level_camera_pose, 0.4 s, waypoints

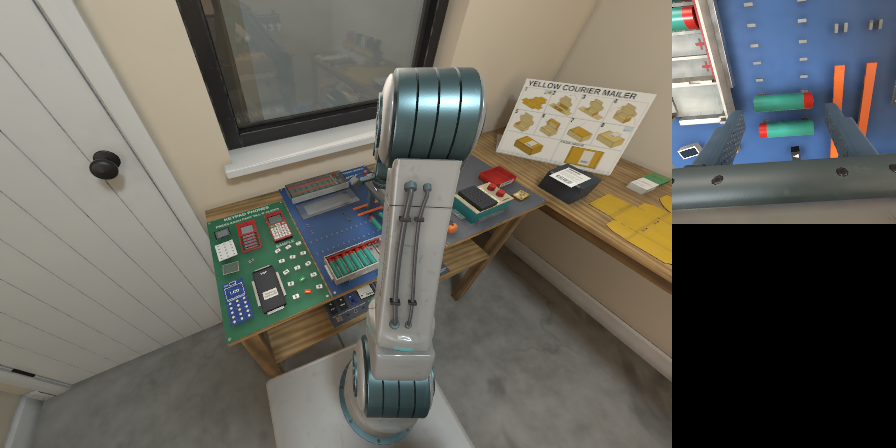R 132 534 553, 0 100 0, -44 0 90, 76. Base. Camera 586, 0 72 69, 100 0 0
R533633388500600500456500590076 B500500500

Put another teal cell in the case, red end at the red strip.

R533640388
